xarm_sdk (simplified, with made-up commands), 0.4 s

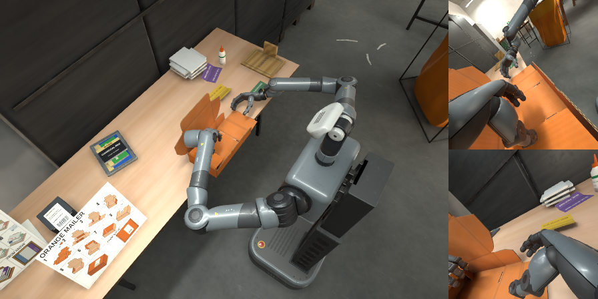R 562 -247 964, 3 93 -36, 99 -7 -10, 62, tips 17 7 124, 27 86 125, 6 86 125, -16 87 121. L 536 22 988, 2 -1 -100, -7 100 -1, 62, tips 18 -11 123, 28 -91 125, 6 -88 124, -16 -88 121. Base. Camera 10 598 2237, 32 -40 -86, -82 -57 -4
right.set_servo_cartesian([561.6, -246.6, 963.9, -164.6, -68.3, 71.6])
right.set_gripper_position(553)
right.move_thumb(16.6, 7.1, 124.0)
right.move_index(27.1, 85.8, 124.6)
right.move_middle(5.6, 86.2, 124.7)
right.move_ring(-16.2, 86.8, 120.8)
left.set_servo_cartesian([536.4, 21.6, 988.2, -179.2, 1.0, -175.8])
left.set_gripper_position(553)
left.move_thumb(18.1, -10.5, 123.1)
left.move_index(27.6, -91.0, 124.8)
left.move_middle(5.6, -87.9, 124.5)
left.move_ring(-16.2, -87.8, 121.5)
base.move(0.0, 0.0, 0.0)

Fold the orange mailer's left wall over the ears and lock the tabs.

right.set_servo_cartesian([568.5, -242.9, 961.0, -163.4, -69.0, 70.7])
right.set_gripper_position(550)
right.move_thumb(16.7, 7.0, 124.0)
right.move_index(26.9, 85.5, 124.6)
right.move_middle(5.6, 85.7, 124.7)
right.move_ring(-15.7, 86.9, 120.6)
left.set_servo_cartesian([541.5, 22.7, 984.0, -179.3, 1.2, -176.2])
left.set_gripper_position(726)
left.move_thumb(17.7, 8.6, 122.5)
left.move_index(27.3, -88.6, 124.9)
left.move_middle(5.6, -88.1, 124.5)
left.move_ring(-16.4, -88.0, 120.5)
base.move(-0.4, 0.0, 0.0)
